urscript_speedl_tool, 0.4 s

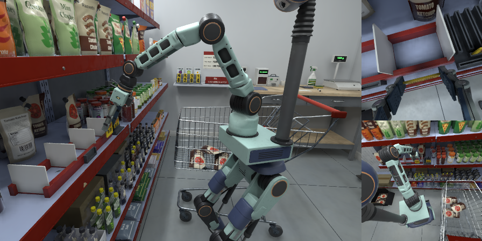R -326 318 888, -45 89 4, 7 -1 100, 71. Base. Camera 1317, 1 32 95, 100 -2 0

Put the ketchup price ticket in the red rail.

speedl(in_tool([0.018, -0.263, -0.001, 0.00, 0.09, 0.02]), a=5)
rq_move(138)
set_base([0.000, 0.000, 0.000])
